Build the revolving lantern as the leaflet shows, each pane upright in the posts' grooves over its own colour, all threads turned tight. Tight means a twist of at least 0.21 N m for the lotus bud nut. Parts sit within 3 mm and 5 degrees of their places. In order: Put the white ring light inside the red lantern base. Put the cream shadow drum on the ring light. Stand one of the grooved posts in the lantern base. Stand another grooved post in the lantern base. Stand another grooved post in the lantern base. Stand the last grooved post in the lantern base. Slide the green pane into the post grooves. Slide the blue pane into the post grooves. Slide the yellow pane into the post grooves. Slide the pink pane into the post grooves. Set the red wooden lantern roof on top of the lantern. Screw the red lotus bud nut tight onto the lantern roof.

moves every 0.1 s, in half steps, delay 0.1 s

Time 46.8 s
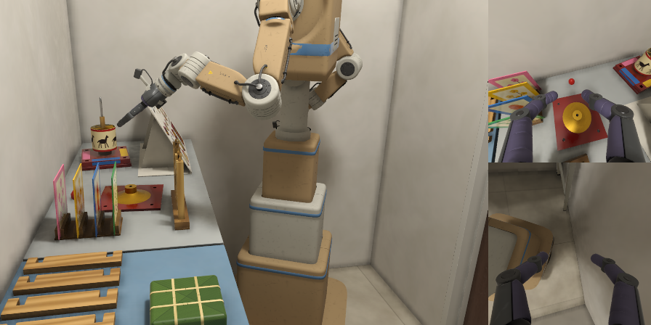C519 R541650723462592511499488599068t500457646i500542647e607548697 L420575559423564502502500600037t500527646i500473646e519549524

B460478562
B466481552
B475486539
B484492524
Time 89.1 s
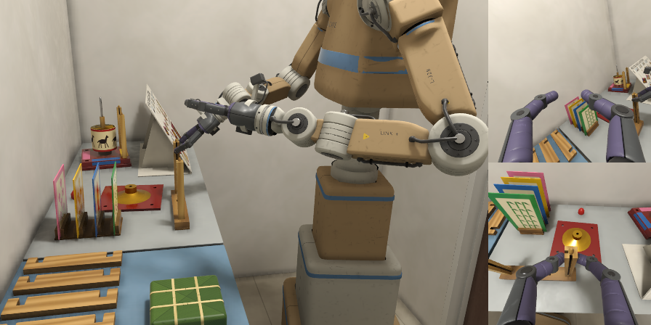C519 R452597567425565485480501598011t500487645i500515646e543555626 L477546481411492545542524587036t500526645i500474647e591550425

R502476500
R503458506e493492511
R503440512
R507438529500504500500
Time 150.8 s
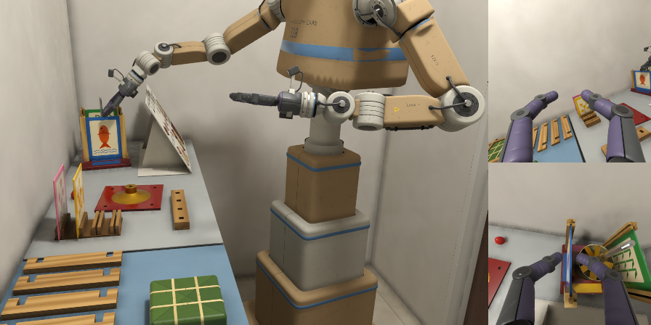C519 R378585640435573481468495595021t500481646i500519647e476532676 L497546504400492505503524597036t500526645i500474647e624550499

R559412500508482507500e517492553
R573420496510478509500e519494552
R584430493512476510500
R595452492510476509500
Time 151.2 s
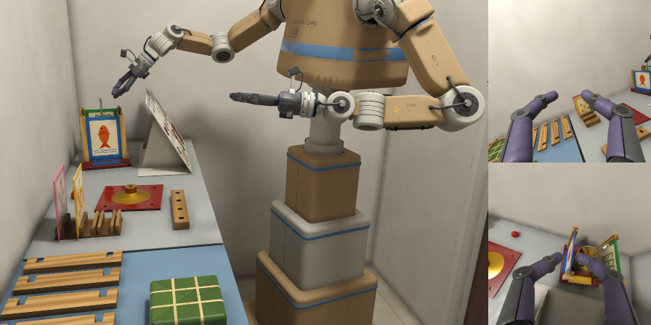C519 R389567640433570477457487589021t500481646i500519647e481531688 L497546505400492505503524597036t500526645i500474647e624550499

R602472490510476509500
R602500488510476509500
R603522486508478509500
R598540487506480508500
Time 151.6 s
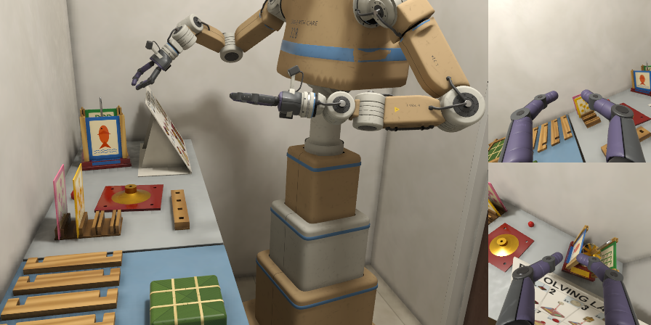C519 R410561638431567471444477580021t500481646i500519647e490533699 L497546505400492505503524597036t500526645i500474647e624550499

R593552485506480508500
R590560486504484508500
R586562487501492504500
R586562487499496502500
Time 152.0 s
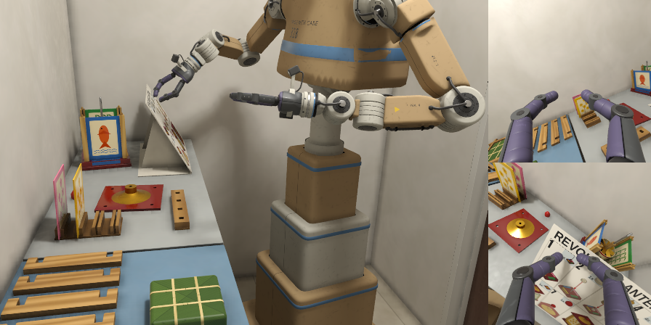C519 R429572635432564465436470570021t500481646i500519647e506538708 L497546505400492505503524597036t500526645i500474647e624550499

R581556490
R569542493
R556526495
R532510498
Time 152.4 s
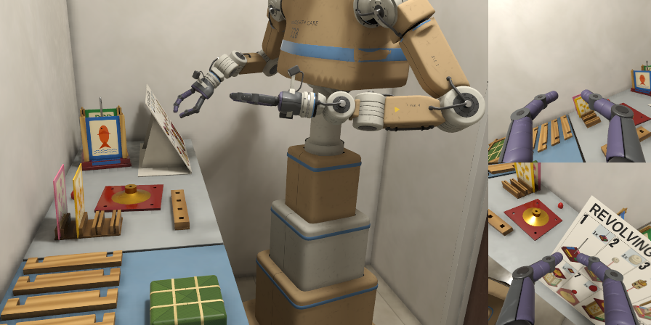C519 R446584633432564464435470570021t500481646i500519647e528547707 L497546504400492505503524597036t500526645i500474647e624550499

hold
hold
R500498500
hold
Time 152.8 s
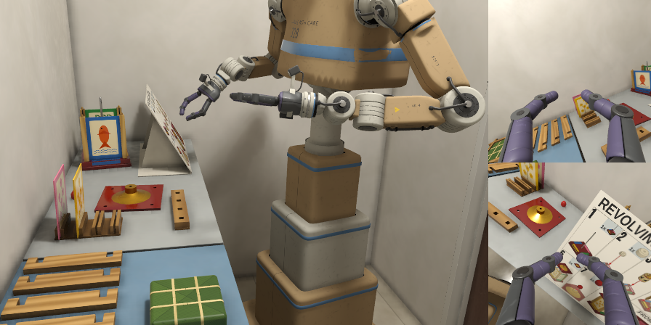C519 R450586632432564464435469570021t500481646i500519647e534548705 L497546504400492505503524597036t500526645i500474647e624550499

hold
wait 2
R500498500
R499498502
hold
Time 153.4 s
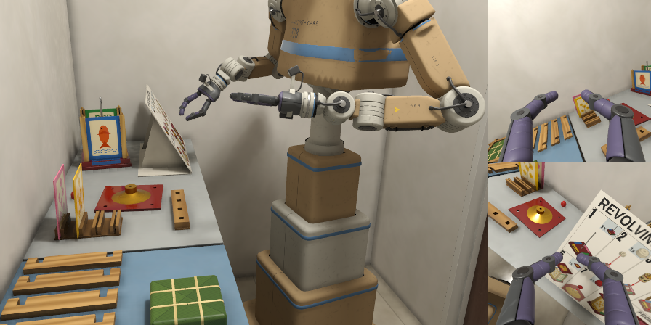C519 R450586632432563464435469570021t500481646i500519647e534549705 L497546504400492505503524597036t500526645i500474647e624550499

hold
hold
B500500498
B502501492
B505501483
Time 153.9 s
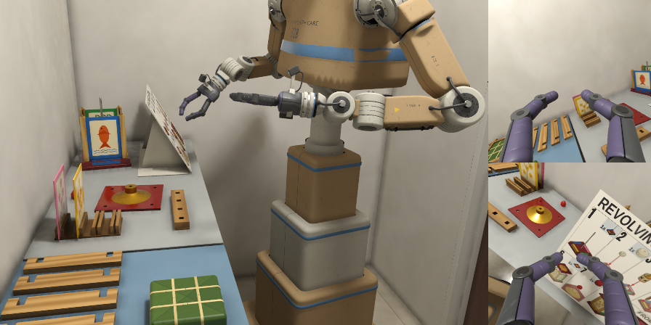C519 R450586633432564464435469570021t500481646i500519647e534548705 L497546505400492506503524597036t500526645i500474647e623550499

R501498498 B507502473
B509503464
B512504455
B515504447
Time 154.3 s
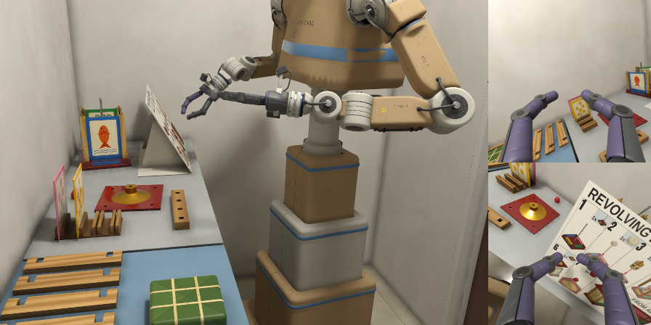C519 R451586639429563469441469574021t500481646i500519647e540549706 L489546508401492513511524596036t500526645i500474647e614550493

R500498500 B516504440
B517504435
B519505430
B521505424
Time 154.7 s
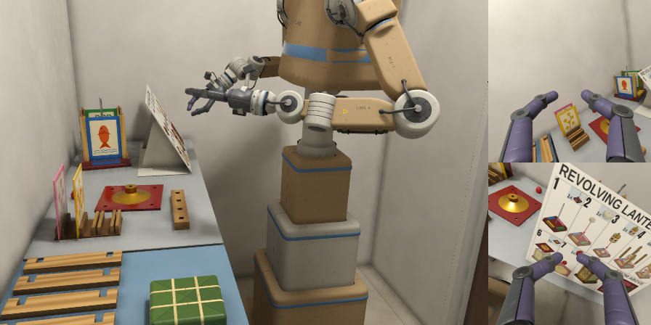C519 R454586655425563482454469583021t500481646i500519647e553549705 L469546519405492530527524593036t500526645i500474647e590550483

B522505420
B522505419
B522506417
B522506417
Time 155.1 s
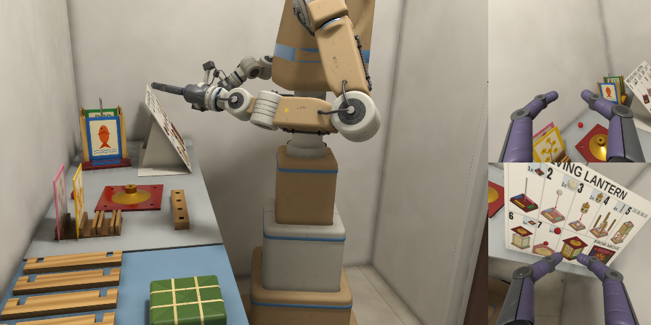C519 R463586674423563500475469592021t500481646i500519647e571549700 L446546539414492551548524584036t500526645i500474647e556550476

B522505419
B522505419
B521505423
B520505425
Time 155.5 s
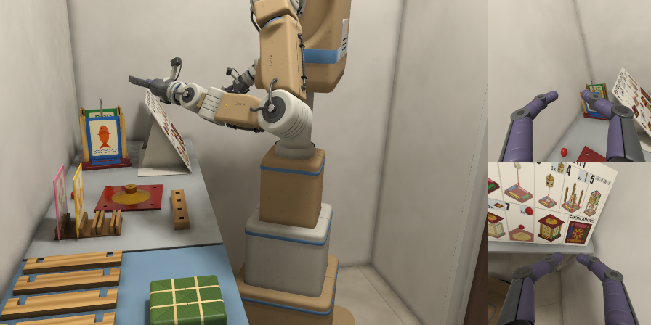C519 R477586691425564518497469595021t500481646i500519647e588549691 L428546564429492570567524571036t500526645i500474647e519550477

B518505433
B517504439
B516504444
B513503451
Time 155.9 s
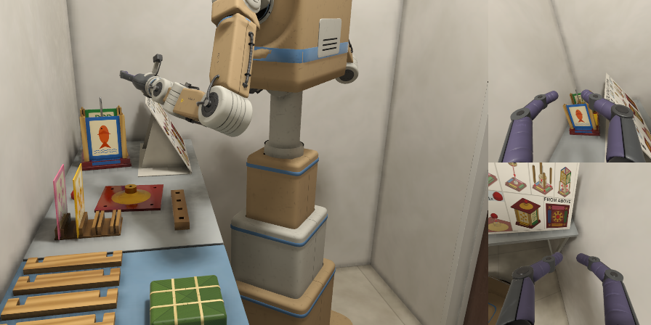C519 R492586703430563533517469594021t500481646i500519647e600549680 L417546589445492583580524555036t500526645i500474647e489550484

B510503460
B508502470
B506502479
B503501487
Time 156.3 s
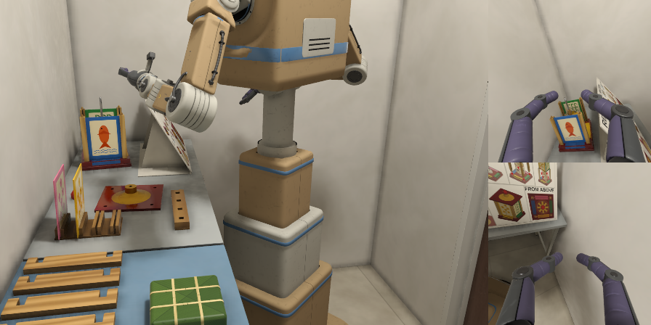C519 R502586709435563542529469591021t500481646i500519647e606549672 L414546605456492589586524545036t500526645i500474647e472550492

hold
hold
hold
hold
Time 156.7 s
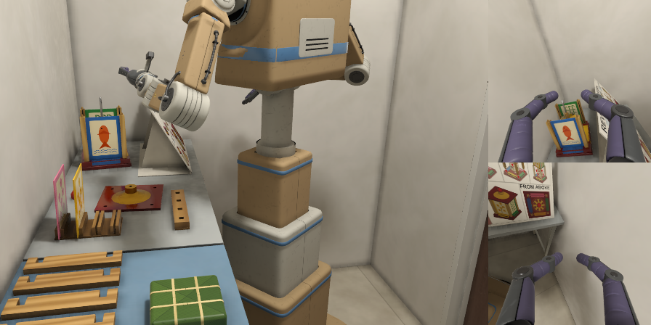C519 R504586710436563543531469590021t500481646i500519647e607549671 L413546608458492590587524543036t500526645i500474647e468550494

L497500483499500499500t500498500i500503500
L492502463497502497500t500496500i500505500
L482504436492502494500
L471508416486502491500t500496501i500504500
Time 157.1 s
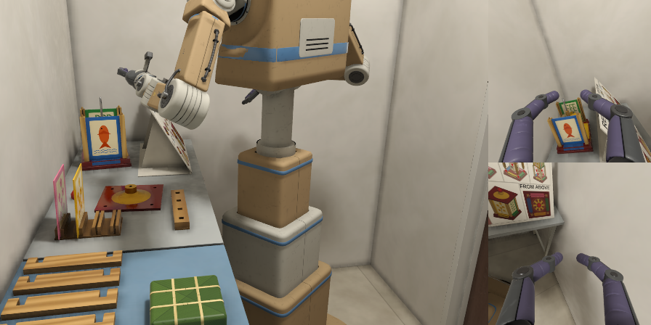C519 R504586710436564543531469590021t500481646i500519647e607549671 L413547604458493591587524542032t500524645i500476647e468547490

L466514405482504487500t500498500i500504499
L459520400480506486500t500488496i500519493
L457522399478506483500t500494498i500509497
L462524401475506483500t500487495i500517493e502428465
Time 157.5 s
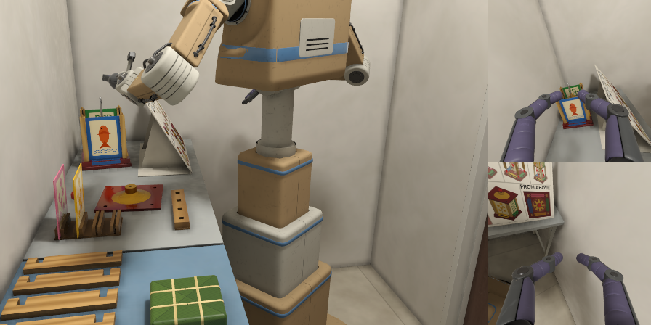C519 R504586710436563543531469590021t500481646i500519647e607549671 L405550585461508592591521537017t500518645i500484645e463528476

L465528401475506483500t500506503i500490504e519462479
L467530395475506483500e519480488
L472532396473506481500e510490493
L474536394473506481500e499494499
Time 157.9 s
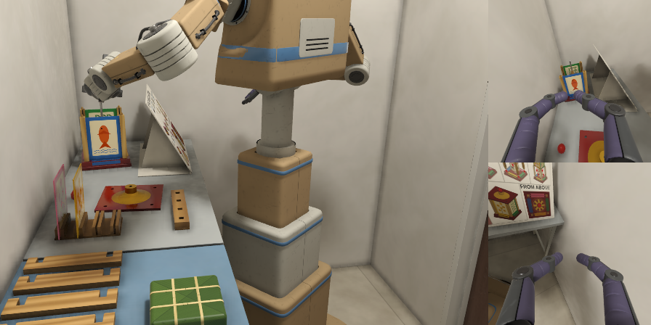C519 R504586710436563543531469590021t500481646i500519647e607549671 L398557564468529590595515528014t500517645i500486645e465517470

L482538395475504483500t500501500e489492500
L487540395478504483500e483494503
L494542397480504486500e479496504
L501544398483504488500e477496505
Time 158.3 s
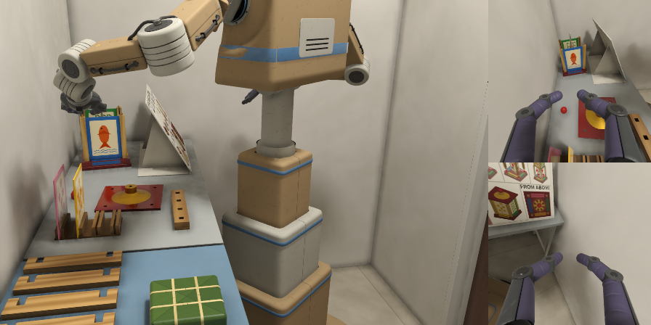C519 R503586710436563543531469590021t500481646i500519647e607549671 L393566541476548584597507523022t500520646i500481646e463516470

L508548400e477502505
L514554403494502497500e476504510
L517560411e467498509
L518564424499500499500
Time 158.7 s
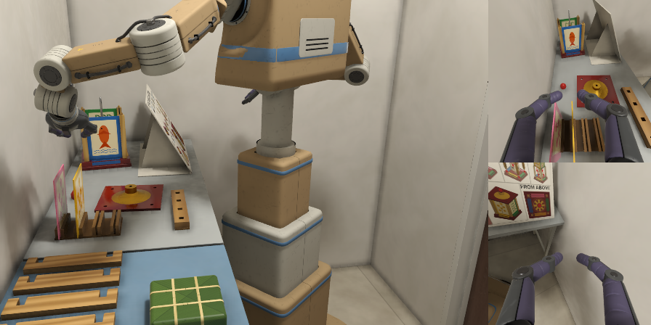C519 R503586710436563543531469590021t500481646i500519647e607549671 L394577520481555581598504520023t500520646i500481646e459516471

L512558455
L506544483
L503526500
L503512503
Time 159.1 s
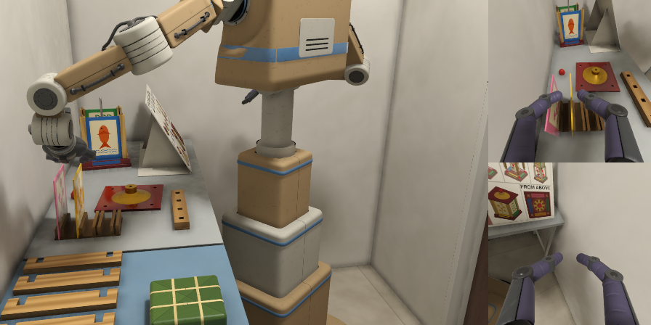C519 R503586710436563543531469590021t500481646i500519647e607549671 L396589509481555581598503520023t500520646i500481646e452516474

hold
hold
L503498500
hold
L501498501t500499500i500501500
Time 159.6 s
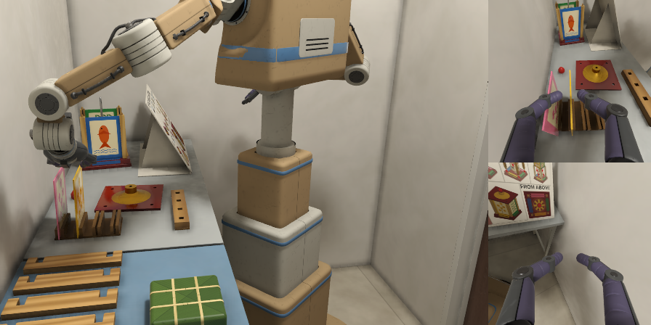C519 R503586710436563543531469590021t500481646i500519647e607549671 L396591509481556581598503520023t500520646i500481646e451517475

L501506507t500492497i500511496
L501516513t500497500i500503500
L500524514t500489496i500515494
L500528514499500501500t500502501i500497501
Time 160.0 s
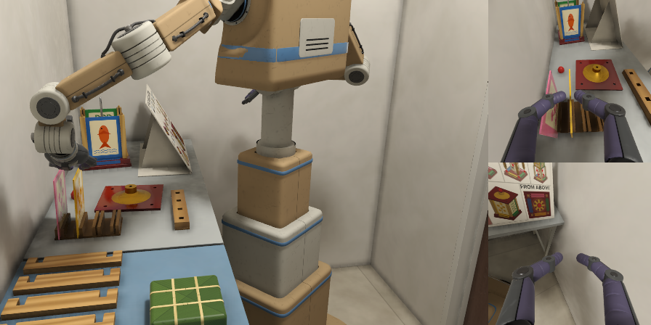C519 R503586710436563543531469590021t500481646i500519647e607549671 L396594511481556581598503520012t500515645i500487645e451518476

L500524514i500496502
L500518511t500505502
hold
L503500503
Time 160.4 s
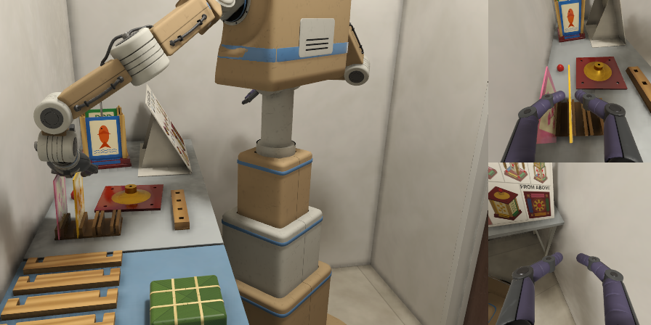C519 R503586710436563543531469590021t500481646i500519647e607549671 L396599514481556581598504520015t500516646i500485646e449521478

hold
hold
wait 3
L504494501
hold
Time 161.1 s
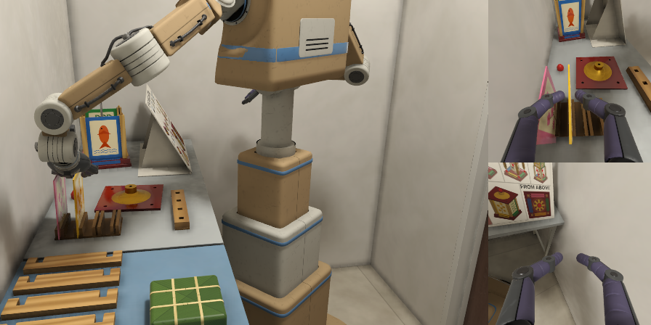C519 R503586710436563543531469590021t500481646i500519647e607549671 L396599514481556581598504520015t500517646i500485646e449521478

hold
hold
Lt500496500i500504500
hold
Lt500496500i500505500
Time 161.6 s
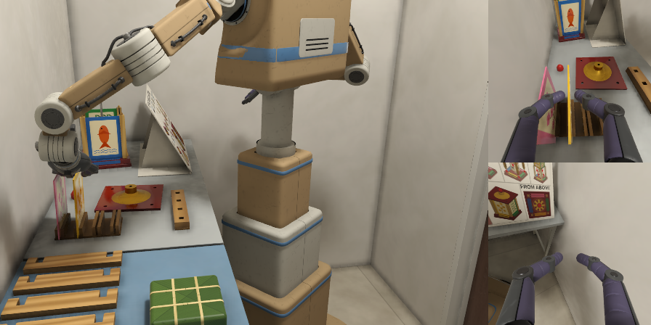C519 R503586710436563543531469590021t500481646i500519647e607549671 L396599514481556581598504520012t500514646i500486646e450521478

Lt500496500i500505500
Lt500496500i500505500
Lt500496500i500505500
Lt500496500i500505500
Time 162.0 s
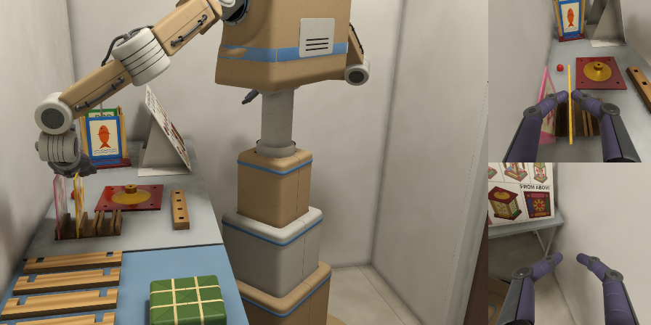C519 R503586710436563543531469590021t500481646i500519647e607549671 L396599514481556581598504520002t500510646i500491647e450521478

Lt500498499i500505498
Lt500492496i500513493
Lt500487493i500521488
L501494501t500485492i500522487
L503482500t500485492i500522488
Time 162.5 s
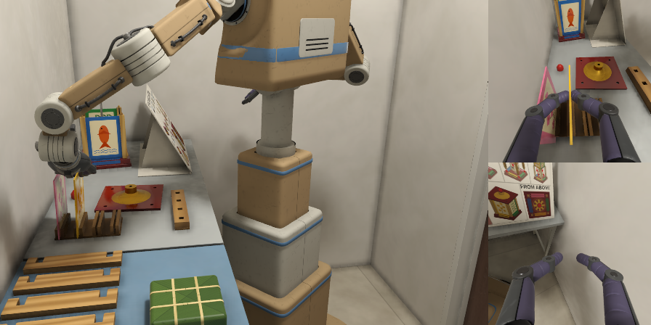C519 R503586710436563543531469590021t500481646i500519647e607549671 L396599514481556581598504520000t500508645i500494646e450521478

L504464501
L506446509
L504434518
L502434545
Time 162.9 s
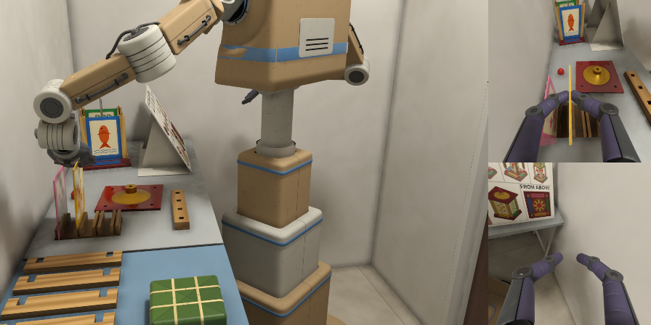C519 R503586710436563543531469590021t500481646i500519647e607549671 L396591515481556580598504521000t500508645i500494646e453519475

L498442572501498499500
L496454590
L495464600501498501500e515532510
L494470606501498501500
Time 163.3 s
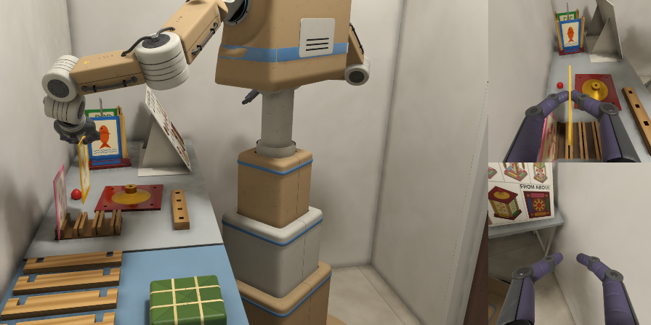C519 R504586710436563543531469590021t500481646i500519647e607549671 L395580531480557580598503522000t500508645i500494646e461523474

L496476605503496500500
L496478607
L494480609501498501500
L496482607500498500500
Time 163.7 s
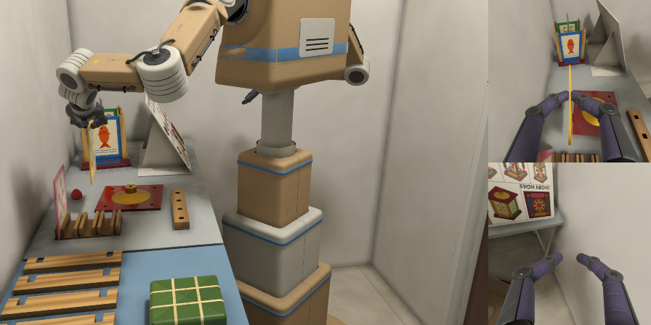C519 R503586710436564543531469590021t500481646i500519647e607549671 L393576553478556580597503524000t500508645i500494646e460530478

L496484607501496499500
L496486607
L496486605501498501500
L496486602500498500500
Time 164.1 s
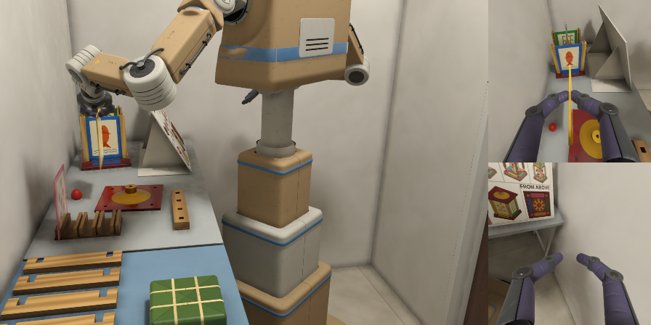C519 R503586710436564543531469590021t500481646i500519647e607549671 L392573576477556579597503526000t500508645i500494646e452536486

L496484599500498500500
L498484583
L499488559
L501492533
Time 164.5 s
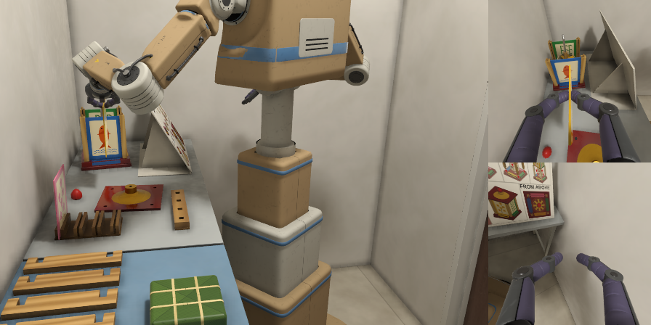C519 R503586710436564543531469590021t500481646i500519647e607549671 L391570595476556579596503527000t500508645i500494646e442540497

hold
hold
hold
hold
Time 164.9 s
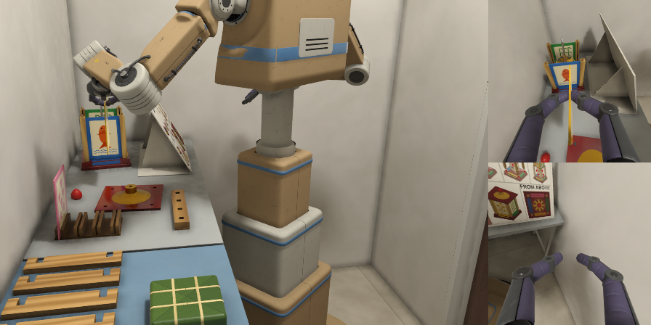C519 R504586710436563543531469590021t500481646i500519647e608549671 L390570598476556579596503527000t500508645i500494646e440541501

hold
L501498499
L503500497
hold
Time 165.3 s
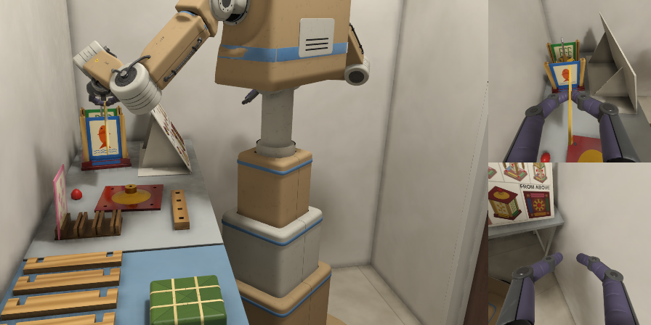C519 R503586710436564543531469590021t500481646i500519647e607549671 L390570597476556579596503527000t500508645i500494646e440541501

hold
hold
B499501503
B497502509
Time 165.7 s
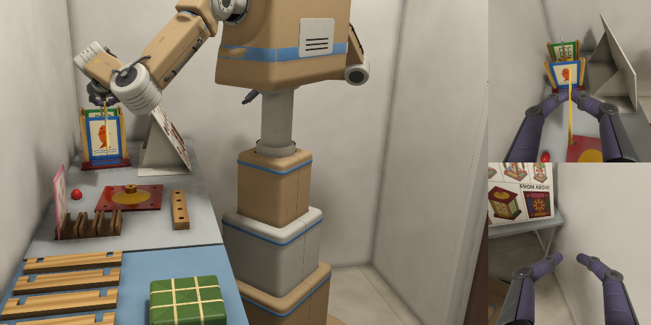C519 R503586710436564543531469590021t500481646i500519647e607549671 L390570597476556579596503527000t500508645i500494646e441541501

L501496499 B496502514
B497502510
hold
hold
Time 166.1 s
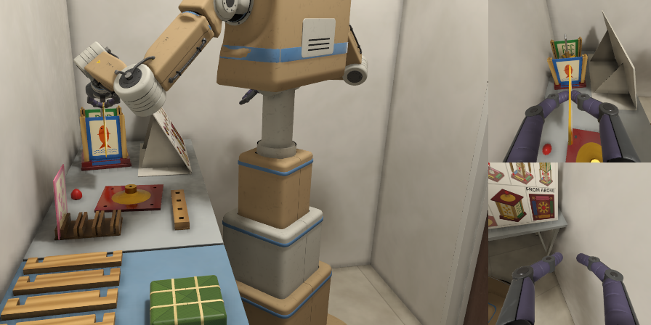C519 R501586707435563542528469591021t500481646i500519647e606549671 L391570592474556578595503530000t500508645i500494646e444541497

hold
hold
hold
hold
